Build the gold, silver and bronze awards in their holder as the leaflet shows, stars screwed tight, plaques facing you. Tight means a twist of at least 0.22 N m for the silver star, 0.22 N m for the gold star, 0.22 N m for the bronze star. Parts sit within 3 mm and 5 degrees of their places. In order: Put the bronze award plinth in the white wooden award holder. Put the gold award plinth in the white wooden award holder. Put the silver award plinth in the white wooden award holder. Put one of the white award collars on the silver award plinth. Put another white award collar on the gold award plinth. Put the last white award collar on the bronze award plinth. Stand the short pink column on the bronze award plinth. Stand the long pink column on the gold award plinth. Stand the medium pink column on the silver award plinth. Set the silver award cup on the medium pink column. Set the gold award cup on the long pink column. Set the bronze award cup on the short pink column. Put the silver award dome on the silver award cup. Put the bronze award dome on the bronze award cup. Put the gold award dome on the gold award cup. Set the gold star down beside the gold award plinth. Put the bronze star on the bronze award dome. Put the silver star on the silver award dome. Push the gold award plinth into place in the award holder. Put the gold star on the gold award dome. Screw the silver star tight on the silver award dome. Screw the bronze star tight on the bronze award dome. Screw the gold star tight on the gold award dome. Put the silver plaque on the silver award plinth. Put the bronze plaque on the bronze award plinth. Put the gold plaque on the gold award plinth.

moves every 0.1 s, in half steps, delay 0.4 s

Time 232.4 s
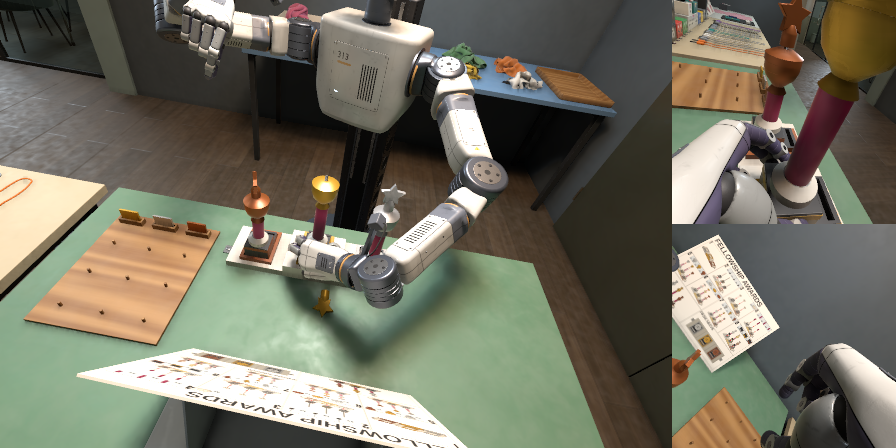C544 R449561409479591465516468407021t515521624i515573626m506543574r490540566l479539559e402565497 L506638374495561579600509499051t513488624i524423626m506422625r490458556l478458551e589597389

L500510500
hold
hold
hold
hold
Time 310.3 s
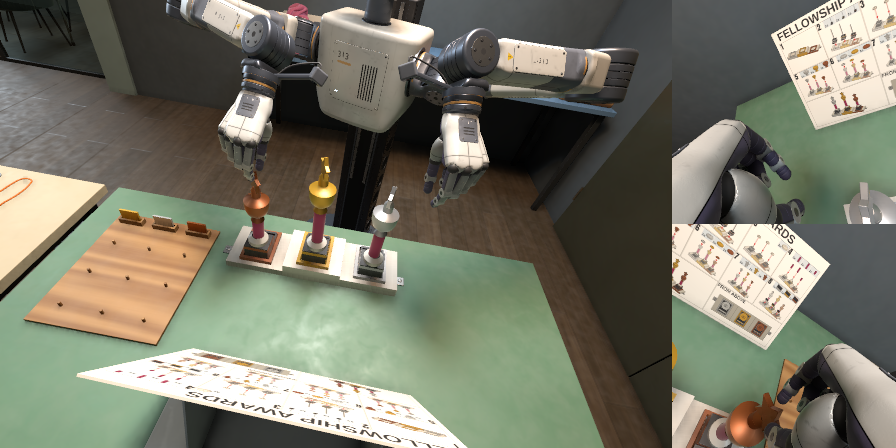C544 R472595380499600501481501402010t515529624i515565625m507543574r491539565l479539559e425546467 L554585362492600501485497599011t515471625i516435625m507457574r490460566l479461560e634543411

R499500499499390499500e527588450
R499510499499400499500
R500528500499424499500
R500532500500478500500t500504500i500496500
R500520500500544500500
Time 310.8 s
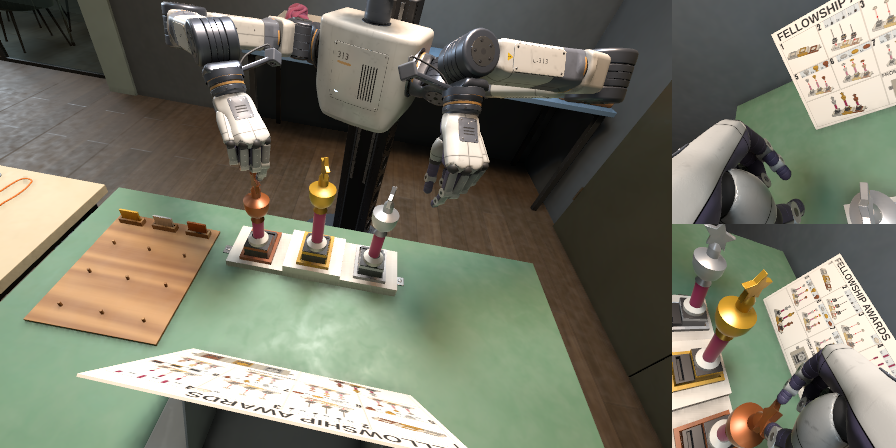C544 R472594380499600501565501424010t515529624i515565625m507543574r491540566l479539559e419560469 L554585362492600501485497599011t515471625i516435625m507457574r490460566l479461560e634543411

R499506501501590501500t501504499i500496499
R500500503500606500500t503518494i503483494m500500498r499500498l500500498e463462543
R501500501500606500500t505530487i506471486m500500497r500500497
R501500499499606499500t506533484i507468483m500500497r500500497l501500497e495464510
R501498499499606499500t505526488i505474487m500500497r500500497l501501497e513480488
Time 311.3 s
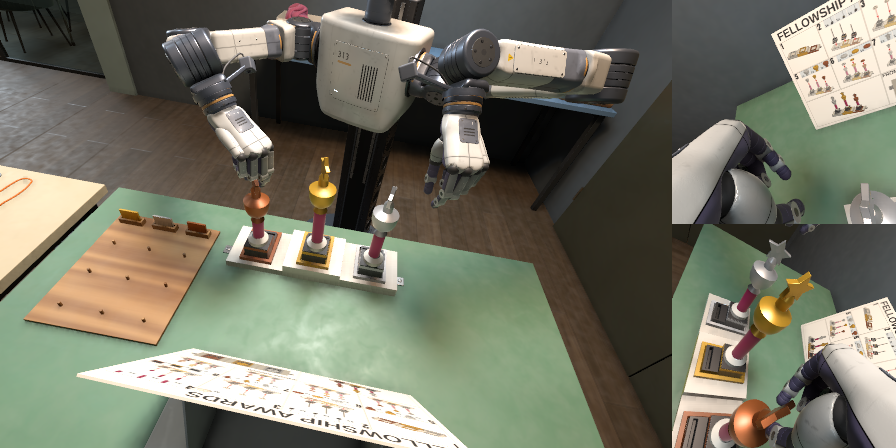C544 R472599380499600500579501439008t514530624i515563625m507543574r491540566l479539559e422571463 L554585362492600502485497599011t515471625i516435625m507457574r490460566l479461560e634543411

R500498500499610501500t505529486i506472485m500500497r500500497
R500498500500616503500m500500497r500500497l500501498
R501498499501620501500t505530485i506470484m500500497r500500497l500500498e562462447
R501500499500622500500t505531484i506470483m500500497l500500498e578458440
R500500500501622501500i506469483m500500497r500501497l500501498
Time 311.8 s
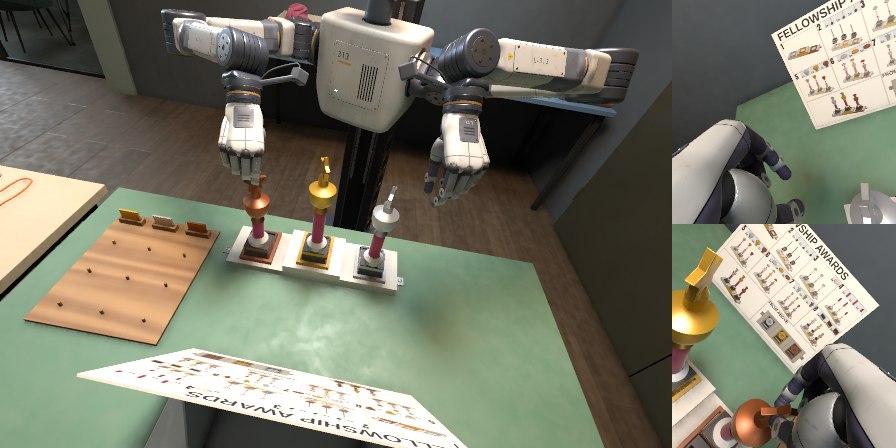C544 R472599380501600501503501400000t515538622i516556623m507543570r490540562l479540556e418564469 L554585362492600501485497599011t515471625i516435625m507457574r490460566l479461560e634543411

R500500500501622501500e599460442
R500500500501622501500m500501498l500501498e608452448
R500498500501622501500t504528487i505473486e609468452
R499500501501620501500t502512496i502488496l501500500e610484454
R500500503503616500500t500499500i500501500m500499501r500500501l500500501e616478465
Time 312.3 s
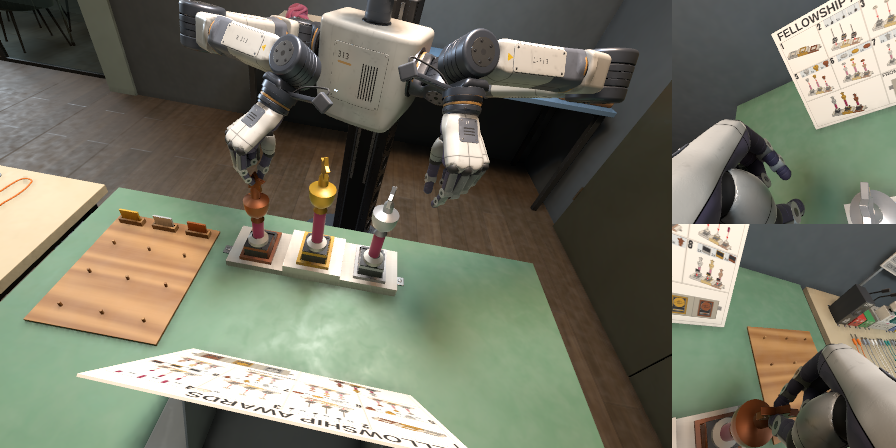C544 R472599380501600500419501442000t515538622i517556624m507543565r490541558l479541552e432556457 L554585362492600501485497599011t515471625i516435625m507457574r490460566l479461560e634543411

R500486503501572501500t500498500i500503500
R501470501500512500500t500497500i499504500
R499472501500446500500t501498499e455476523
R497484500499404499500e421470536
R497496500500380500500t500497500i500501500m500500502r500500502l501499502e404466552
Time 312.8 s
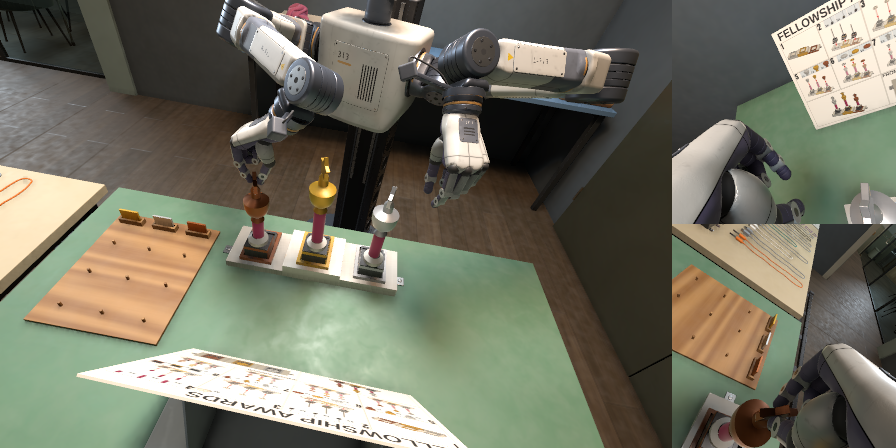C544 R472599380500600500406500535000t514536623i517557624m507544565r491541557l478541552e458549446 L554585362492600501485497599011t515471625i516435625m507457574r490460566l479461560e634543411

R500500500500376500500t500496501i499503500m500498504r500498503l501498503
R501500501500374500500t500496502i499503501m499500506r500499506l500499502
R503500500500376497500i499503501l500498503
R500500500500374497500m500501504
R500500500500376497500r500500502l501499503
